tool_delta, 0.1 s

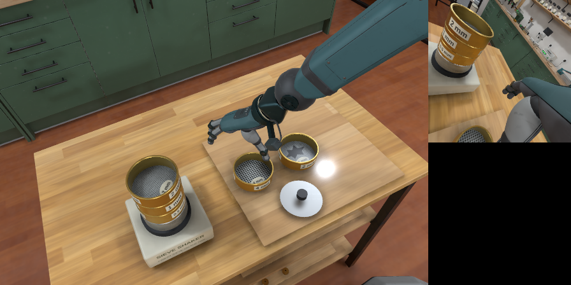R 13 593 473, 2 100 0, -89 1 45, 96, tips 15 -22 117, 21 116 118, 4 116 119. Base. Camera 763, -6 77 64, 100 7 0

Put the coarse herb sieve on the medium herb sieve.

R475486544499501506500t500500500i500499500m500500500 B500500500
